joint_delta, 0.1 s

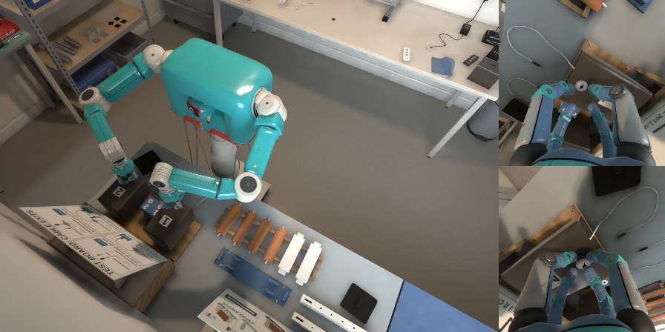R joints 64 41 -58 97 74 -96 -36, 465 -164 182, 1 0 -100, -18 98 0, 18, tips 0 -19 123, 18 0 124, 0 13 121, -18 0 123. L joints 72 30 -59 90 77 -99 -37, 467 90 218, -1 0 -100, 28 96 0, 30, tips 0 22 123, 22 0 123, 0 -22 123, -22 0 123. Torso joints 469. Base. Camera 773 596 1337, -46 -26 -85, -51 86 2

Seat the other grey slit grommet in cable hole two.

R511503507507511487507513t500499500i502500500m500513505r499500500 L500500500501500500500499i500500500m500500500r500500500 B500500500
